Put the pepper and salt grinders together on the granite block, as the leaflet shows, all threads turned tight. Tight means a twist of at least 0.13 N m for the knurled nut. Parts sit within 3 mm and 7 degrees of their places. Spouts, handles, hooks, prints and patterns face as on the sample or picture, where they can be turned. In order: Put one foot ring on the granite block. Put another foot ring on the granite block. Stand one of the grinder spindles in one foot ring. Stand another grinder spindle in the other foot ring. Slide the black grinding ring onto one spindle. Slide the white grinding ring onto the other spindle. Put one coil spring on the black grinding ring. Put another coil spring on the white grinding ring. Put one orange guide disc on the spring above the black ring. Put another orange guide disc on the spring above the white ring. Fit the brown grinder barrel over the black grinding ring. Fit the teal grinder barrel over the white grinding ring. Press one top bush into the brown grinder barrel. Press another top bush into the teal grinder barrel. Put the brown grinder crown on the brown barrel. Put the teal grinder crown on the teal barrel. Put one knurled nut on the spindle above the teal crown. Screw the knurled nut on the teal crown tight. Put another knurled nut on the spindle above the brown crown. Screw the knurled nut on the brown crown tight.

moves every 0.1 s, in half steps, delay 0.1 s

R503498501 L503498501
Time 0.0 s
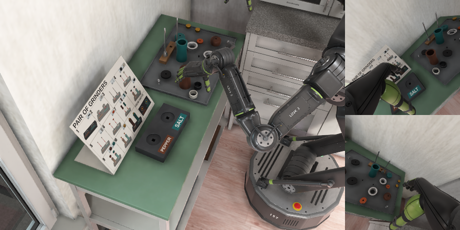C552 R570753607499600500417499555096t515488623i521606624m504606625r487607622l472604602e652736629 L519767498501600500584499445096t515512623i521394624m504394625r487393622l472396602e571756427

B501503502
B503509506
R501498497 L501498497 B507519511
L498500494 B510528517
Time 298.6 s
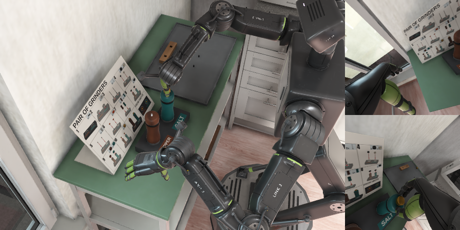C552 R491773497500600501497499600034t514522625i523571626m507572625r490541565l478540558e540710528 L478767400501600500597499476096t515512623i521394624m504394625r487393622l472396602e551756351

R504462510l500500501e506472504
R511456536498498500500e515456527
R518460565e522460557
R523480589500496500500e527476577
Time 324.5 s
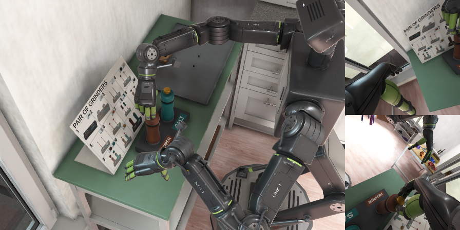C552 R476773469498600501491501400023t514527624i524565626m506565625r490540566l479540560e540728532 L478767400501600500597499476096t515512623i521394624m504394625r487393622l472396602e551756351

R504498502500576502500t502513497i499494499m500494498e512470550
R504496500498578502500t501511497i499494499r500500497l501501497
R504496500498576500500t501511497i499493498m500494498r500500497
R504498500498574500500t501512497i499492498m500493498l501501498
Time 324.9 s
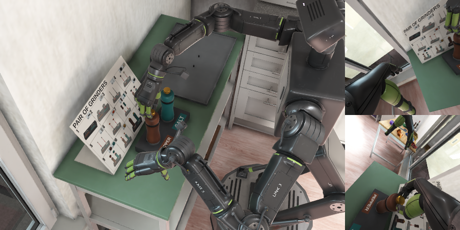C552 R476772469498600502442500419019t515530624i524564625m506564625r490540563l479540556e543722543 L478767400501600500597499476096t515512623i521394624m504394625r487393622l472396602e551756351

R504498500500576500500i499493498r500500497l500500498e496500488
R504496500500582500500l500500498e489524474
R502496500498588502500r500501497l500500498
R502496500500592502500
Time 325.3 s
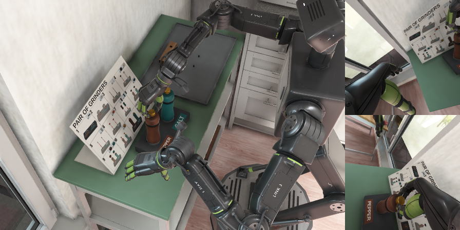C552 R477772469499600502407500464019t514529624i524563625m507563625r490540559l479541554e543720542 L478767400501600500597499476096t515512623i521394624m504394625r487393622l472396602e551756351

R502496500500596500500r500501498l500501498
R502496498500596500500e483514411
R502496498500594500500t503511497i499494498r500501499
R504496500500590500500i499495499m499494498
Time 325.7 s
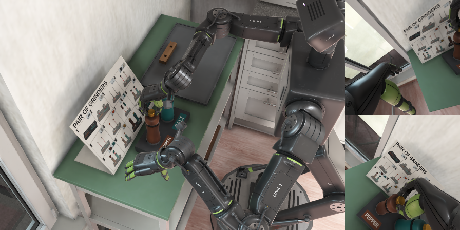C552 R476772468499600501405499533019t514529624i524563625m507563625r490541557l478541551e539720527 L478767400501600500597499476096t515512623i521394624m504394625r487393622l472396602e551756351

R506496502500574500500r500502499
R506496502500552500500
R504496502500530500500t502510498m500495498e505494462
Rt501509498
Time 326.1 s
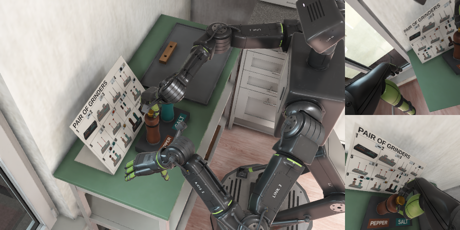C552 R477772468499600501436499577019t515529624i524564625m506563625r490543556l478542551e539723512 L478767400501600500597499476096t515512623i521394624m504394625r487393622l472396602e550756351

R504496502m500496498
Rt501508498i499495498
Rt501507499i499496499m500497499
R504498502500498500500t500503499i500498499m500498499
R504498502500496500500t500499500i500501500m500501500
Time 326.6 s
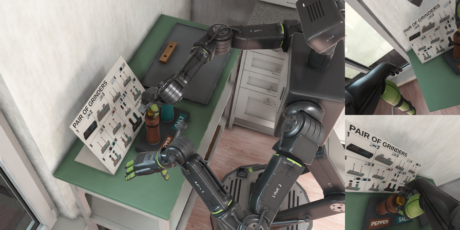C552 R477772468500600501440499580020t515529624i524564625m506563625r490543556l478542551e539721510 L478767400501600500597499476096t515512623i521394624m504394625r487393622l472396602e550757351

R502496504500478500500t500498500i500503500m500503500
R502494504500456500500t500496500i500505500m500505500
R502494506500436500500t500495500i500506500m500506500r500499502l500499501
R504496504500416498500t500497500i500504500r500498506l500499503e505488582
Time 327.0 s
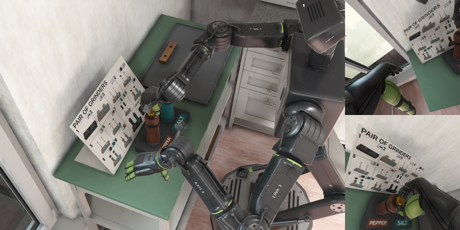C552 R477772468499600501427499568025t515526624i524567625m506566625r490543556l478542551e538721516 L478767400501600500597499476096t515512623i521394624m504394625r487393622l472396602e550757351

R504496502500406498500r500499505l500499503
R502496502500406500500r500499503l501499506
R502498502500406500500r500500502
R502498502498404498500r500500502l501499504e516512559
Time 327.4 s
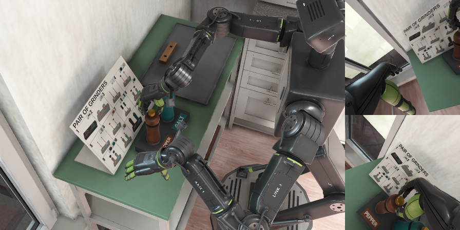C552 R477771469499600502400499508033t515523624i524571625m506571625r490541561l478540555e540720534 L478767400501600500597499476096t515512623i521394624m504394625r487393622l472396602e551756351

R502498502498408498500r500500502
R500498504498416500500r500500502e509512526 Le498500500
R502500502498420500500r500500502
R502498502500420500500
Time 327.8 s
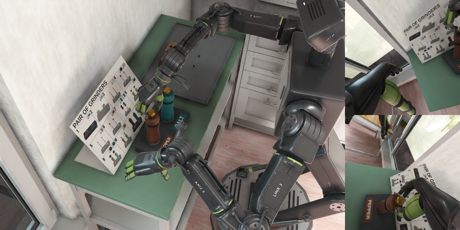C552 R476772469499600502418500443033t515523624i524571625m506571625r490541564l479539559e543723544 L478767400501600500597499476096t515512623i521394624m504394625r487393622l472396602e551756351

R502498502500420500500r500499501
R502500502500418500500r500499501
R502500502500416500500
R504500500500432500500e483500431
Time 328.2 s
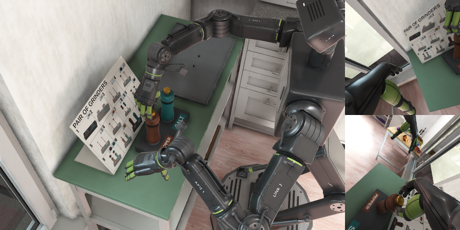C552 R476772469498600501465501406033t515523624i524571625m506571625r490540566l479539559e542729539 L478767400501600500597499476096t515512623i521394624m504394625r487393622l472396602e551756351

R504502500498452500500e488486442
R504500502500474500500
hold
R504496504500498502500
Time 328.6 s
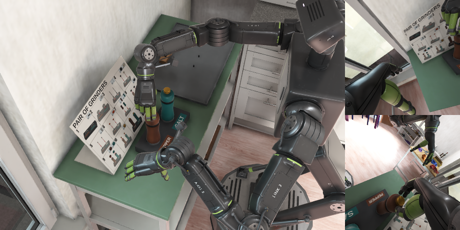C552 R476773469499600500502500400033t515523624i524571625m506571625r490540566l479539559e539728528 L478767400501600500597499476096t515512623i521394624m504394625r487393622l472396602e551756351

R502498504
hold
Rt500505500i500495500m500495500
R504498500500502500500
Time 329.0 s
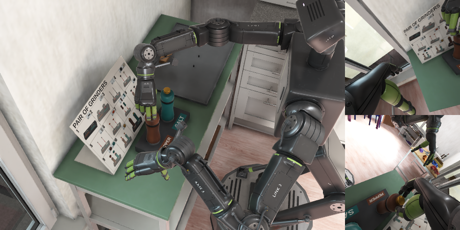C552 R476773469498600500503500400033t515523624i524571625m506571625r490540566l479539559e539728528 L478767400501600500597499476096t515512623i521394624m504394625r487393622l472396602e550756351

R504498502500506500500t500504500i500495500m500495500
R502498504500506500500t500501500i499499500m500499500
R502498502500508500500t501505499i499497499m500498499r500500499
R504498502500526500500t501511497i499495498m500495498r500500497l500500498
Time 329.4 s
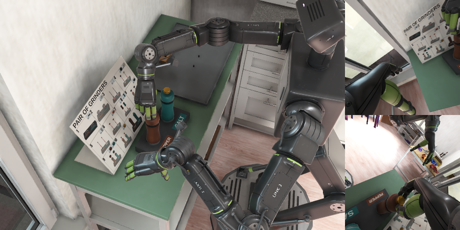C552 R476773469499600500500500400023t515527624i524566625m506565625r490540566l479539559e539728529 L478767400501600500597499476096t515512623i521394624m504394625r487393622l472396602e551756351

R504498502500548502500t501509498i500495499m500496499
R504496502500564502500t501509498r500500497l501500497e514482560
R504496502500574500500i499495499r500500497
R504498502500576500500m500495499l501501498
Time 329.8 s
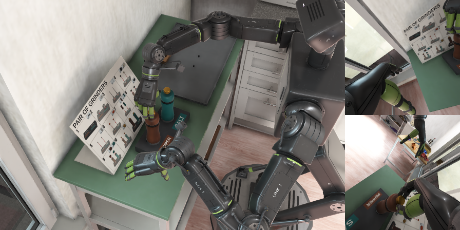C552 R476773469498600501469500405020t515530624i524565625m506564625r491540563l479539557e542727539 L478767400501600500597499476096t515512623i521394624m504394625r487393622l472396602e551756351

R504498500500574500500t501510497i499494498m500494498r500500497l500500498
R504496500498574500500t502513496i499493498l500500498
R502498500498580502500r499500497l500500498e498494492
R502496500500586502500r499501498l500501498e491514476
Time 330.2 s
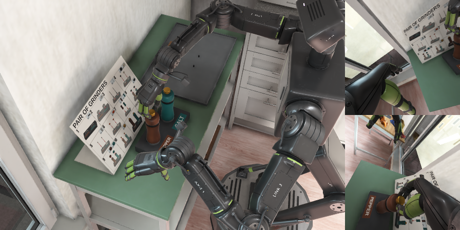C552 R477772469498600502423500436019t515530624i524564625m506564625r491540559l479539554e543718544 L478767400501600500597499476096t515512623i521394624m504394625r487393622l472396602e551756350

R502496500500590500500m500494498
R502496498498594500500
R502496498500596502500r500501499l500501499e483490423
R502494500500596502500e483508411
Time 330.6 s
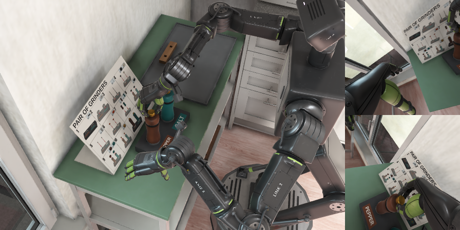C552 R476773469499600501400499497019t515530624i524565625m506564625r490541558l479540552e541719536 L478767400501600500597499476096t515512623i521394624m504394625r487393622l472396602e551756350

R504494500500594500500
R504496500500590500500t502512497m500494497r500501499l500501499
R504496502500572500500
R506496502500552498500
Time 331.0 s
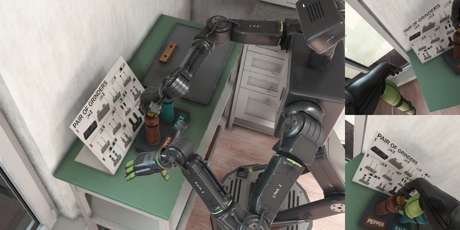C552 R476772468499600501422498562019t515530624i524565625m506564625r490542556l478542551e538721518 L478767400501600500597499476096t515512623i521394624m504394625r487393622l472396602e550757351

R506498502500530498500
R506498502500512500500
R504496502
hold
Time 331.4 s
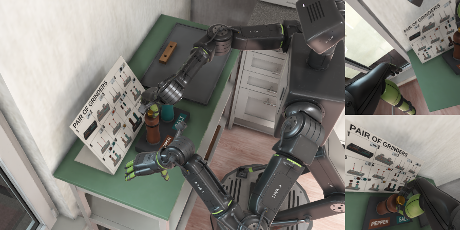C552 R477773468500600501440499580019t515530624i524565625m506564625r490542556l478542551e539722510 L478767400501600500597499476096t515512623i521394624m504394625r487393622l472396602e550757351

hold
hold
R504496502500498500500t501508498i499495499m500496499r500501500
R504498504500492500500t500502500i500499500m500499500r500501500
R502496504500472500500t500498500i500502500m500502500r500499500
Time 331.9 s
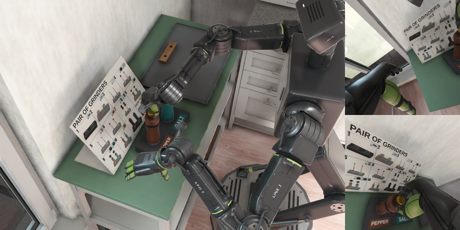C552 R477773468500600501439499579020t515530624i524565625m506564625r490542556l478542551e539722510 L478767400501600500597499476096t515512623i521394624m504394625r487393622l472396602e550757351

R502494504500450500500t500497500i500504500m500504500r500499500
R502494504500428500500t500496500i500505500m500505500e501492572
R502496504500412498500i500503500
R504498504500406498500t500497500r500500503l500499501e511498586
